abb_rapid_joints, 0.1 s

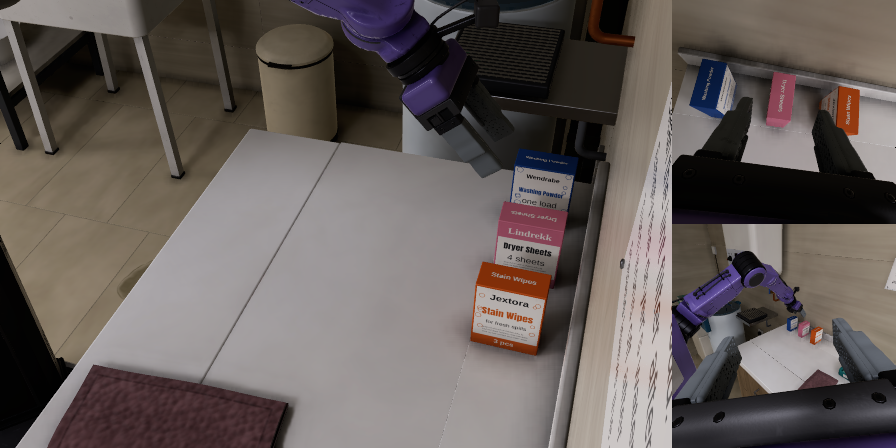R joints 145 64 57 110 30 -60 110, 426 -91 519, -3 100 -7, 98 4 19, 94. L joints 127 14 -54 85 90 -29 128, 509 709 191, 46 47 -75, 71 -71 0, 62. Torso joints 804. Camera 1109 253 734, -69 29 -66, 43 90 -5
T_ROB_R: MoveAbsJ [144.6,64.3,57.2,110.4,29.7,-60.1,110.3], vmax, fine, tool0;
T_ROB_R: g_MoveTo 94.0;
T_ROB_L: MoveAbsJ [127.4,14.1,-53.5,84.9,90.4,-29.3,127.9], vmax, fine, tool0;
T_ROB_L: g_MoveTo 62.4;
Set_torso [803.6];

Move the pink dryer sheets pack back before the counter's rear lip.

Stop;
